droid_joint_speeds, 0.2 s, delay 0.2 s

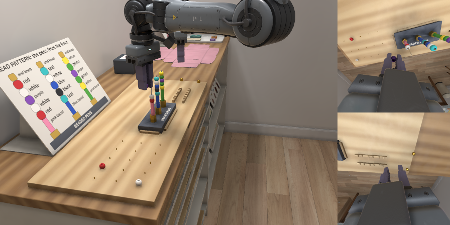R joints -2 48 -27 101 -70 -46 89, 300 -333 149, 0 0 -100, 22 -98 0, 26. L joints -7 8 -35 105 23 -95 -15, 330 94 187, 0 0 -100, -46 -89 0, 15. Torso joints 746. Base. Camera 65 935 502, 21 -88 -42, -98 -21 -4

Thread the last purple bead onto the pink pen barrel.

[0.00, 0.00, 0.00, 0.00, 0.00, 0.00, 0.00, 0.73, 0.10, -0.02, -0.16, 0.00, 0.00, -0.08, 0.15, 0.88, 0.000, 0.000, 0.000, 0.00]
